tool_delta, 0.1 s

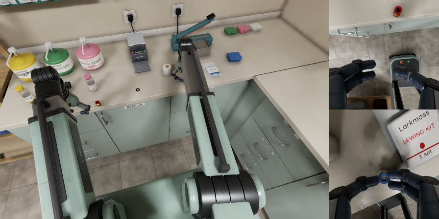R 106 732 718, 2 100 0, 98 -2 -20, 14, tips 0 -17 130, 12 13 130, -12 14 130. L -387 613 394, -5 100 7, 99 5 9, 30, tips 0 24 129, 12 -23 130, -12 -23 131. Camera 746, 0 83 56, 100 0 0

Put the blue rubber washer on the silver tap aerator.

R500500500500500500498t500500501i500498499m500498499 L500500500500500500501t500500500i500500500m500500500
